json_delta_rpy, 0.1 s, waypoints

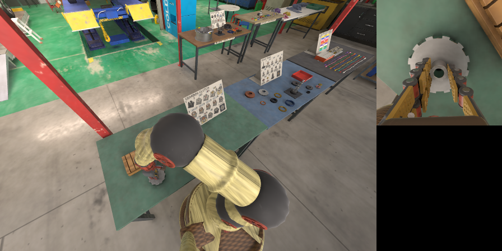R 321 318 70, 0 -1 -100, 94 -34 0, 28. Base. Camera 46 176 928, 57 -16 -81, -27 -96 0

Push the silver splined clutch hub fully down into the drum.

{"arm": {"position": {"x": 0.0, "y": 0.0, "z": 20.0}, "rotation": {"roll": -0.5, "pitch": -0.1, "yaw": 0.0}, "grip": 0.01}, "base": {"forward": 0.3, "left": -0.9, "turn_left": 0.0}}
